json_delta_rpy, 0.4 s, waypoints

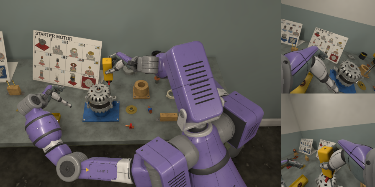R 577 75 349, 39 62 -69, 92 -33 23, 33, tips 27 29 126, 20 80 127, 3 75 127, -13 70 123. L 638 280 240, -10 -70 -71, -99 14 0, 96, tips 15 13 123, 21 -105 124, 4 -107 125, -13 -107 122. Base. Camera -218 508 1151, 54 -42 -73, -60 -80 2

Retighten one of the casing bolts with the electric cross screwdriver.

{"right": {"position": {"x": -0.3, "y": -0.2, "z": -6.0}, "rotation": {"roll": -0.1, "pitch": -0.3, "yaw": 0.0}, "grip": 0.19, "thumb": {"thumb_x": -5.7, "thumb_y": 39.0, "thumb_z": -16.1}, "index": {"index_x": 0.8, "index_y": -17.4, "index_z": -2.4}, "middle": {"middle_x": 1.4, "middle_y": -13.0, "middle_z": -3.2}, "ring": {"ring_x": 1.2, "ring_y": -10.0, "ring_z": -2.8}}, "left": {"position": {"x": -0.2, "y": -0.1, "z": 0.1}, "thumb": {"thumb_x": 0.1, "thumb_y": -0.1, "thumb_z": 0.2}, "index": {"index_x": -0.1, "index_y": 0.3, "index_z": 0.1}, "middle": {"middle_x": 0.1, "middle_y": 0.3, "middle_z": -0.6}, "ring": {"ring_x": -0.1, "ring_y": -0.4, "ring_z": -0.2}}}
